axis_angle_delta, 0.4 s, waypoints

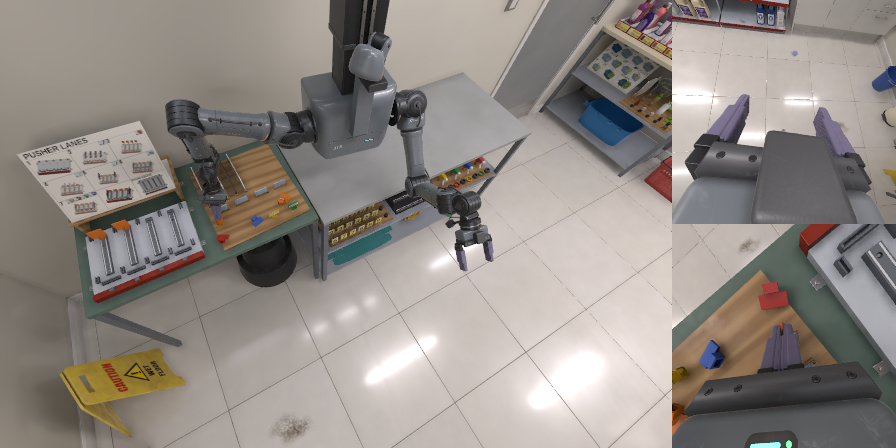R 63 -610 930, 45 -16 -88, -33 -95 0, 3. L 674 220 1147, 78 0 -62, 0 -100 0, 94. Base. Camera 867 -402 2075, -45 20 -87, 34 94 4

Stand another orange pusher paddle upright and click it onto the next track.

right position: -1.8 -4.6 3.2; rotation: 0.13 0.18 -0.97 8.4; gripper: 0.0
left position: 0.0 0.0 0.0
